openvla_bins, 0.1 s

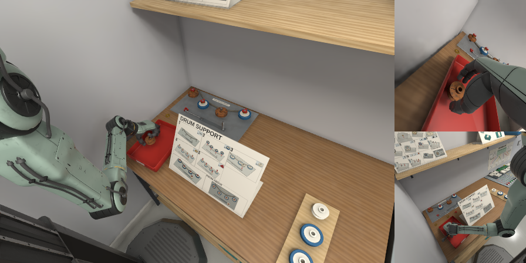R -266 36 1081, 10 65 76, 61 -64 46, 68, tips 19 12 149, 31 99 150, 8 99 150, -13 48 80. Base. Camera 855, -10 -64 -76

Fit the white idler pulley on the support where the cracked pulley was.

127 122 121 128 128 128 149 128 128 128 128 128 128 128 128 128 128 128 128 128 128 128
